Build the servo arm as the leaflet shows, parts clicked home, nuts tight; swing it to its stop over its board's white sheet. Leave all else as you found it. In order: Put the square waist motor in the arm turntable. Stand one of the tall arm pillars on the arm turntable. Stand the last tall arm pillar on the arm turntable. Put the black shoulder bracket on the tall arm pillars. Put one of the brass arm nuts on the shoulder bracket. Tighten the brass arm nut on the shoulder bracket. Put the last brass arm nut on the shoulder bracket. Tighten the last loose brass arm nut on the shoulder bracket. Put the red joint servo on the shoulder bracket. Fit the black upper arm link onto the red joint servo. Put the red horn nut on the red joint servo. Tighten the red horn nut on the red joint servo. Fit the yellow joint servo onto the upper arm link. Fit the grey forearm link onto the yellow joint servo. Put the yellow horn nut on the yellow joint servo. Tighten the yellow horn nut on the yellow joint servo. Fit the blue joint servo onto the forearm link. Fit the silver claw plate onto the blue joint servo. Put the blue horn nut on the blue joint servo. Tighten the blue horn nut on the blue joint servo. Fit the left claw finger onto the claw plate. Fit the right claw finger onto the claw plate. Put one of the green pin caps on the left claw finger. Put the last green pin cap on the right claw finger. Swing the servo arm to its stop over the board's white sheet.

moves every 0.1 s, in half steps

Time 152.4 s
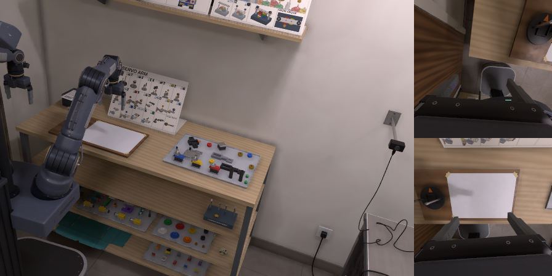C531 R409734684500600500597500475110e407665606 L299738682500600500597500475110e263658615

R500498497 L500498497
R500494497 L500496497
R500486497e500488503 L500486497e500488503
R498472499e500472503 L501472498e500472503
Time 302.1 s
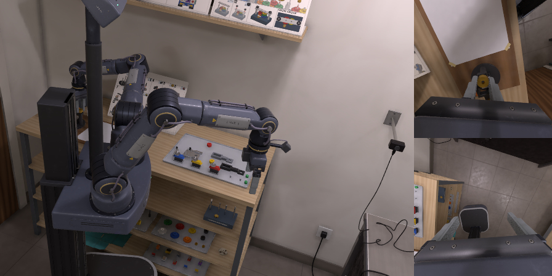C531 R561696510500600500500500400110e485626493 L365755702500600500433500426024e440677688

L498498499501544498500
L498498499501588498500e492490497
L498498499501602498500
L498498499500604500500
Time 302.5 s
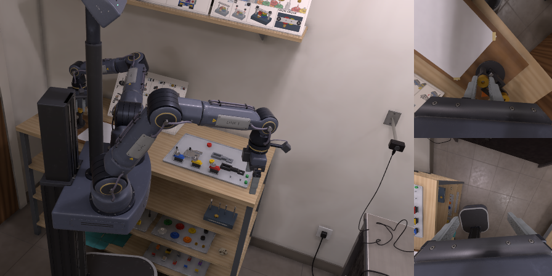C531 R561696510500600500500500400110e485626493 L365755702500600500402500479024e439675688

L498498499500604500500
L498498499500602500500e492484494
L498498499500604500500
L498498499498604499500
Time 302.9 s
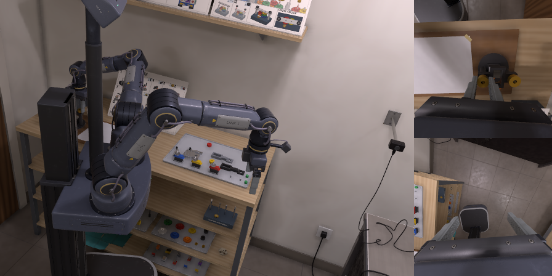C531 R561696510500600500500500400110e485626493 L365755702500600500415500553024e437671686

L498498499498606499500e492484494
L498498499500604500500
L498498499500606500500
L498498499500606500500
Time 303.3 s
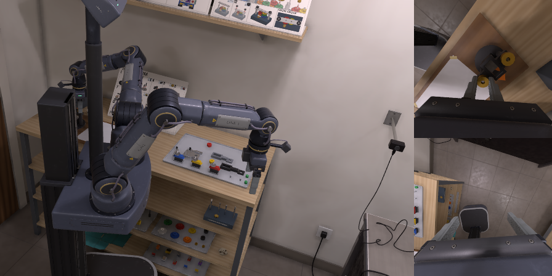C531 R561696510500600500500500400110e485626493 L365755702500600500468500595024e435666684

L498498499500604500500e490486493
L498498499500604500500
L498498499500604500500
L498498499500604500500
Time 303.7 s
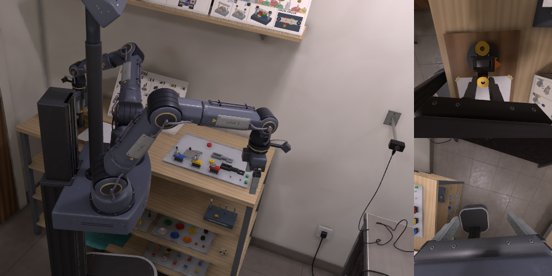C531 R561696510500600500500500400110e485626493 L365755702500600500553500585024e433662682

L498498499500602500500
L498498499500604500500
L498498499500604500500e489488491
L498498499500604500500
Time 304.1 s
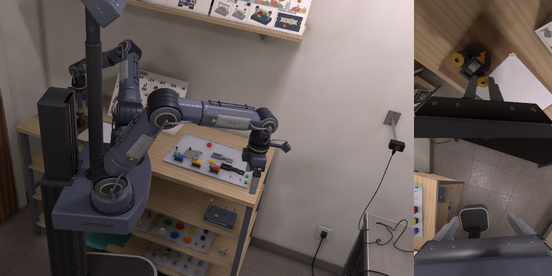C531 R561696510500600500500500400110e485626493 L365755702500600500598500522024e430659680

L498498499500602500500
L498498499500604500500
L498498499500604500500
L498500499500602500500
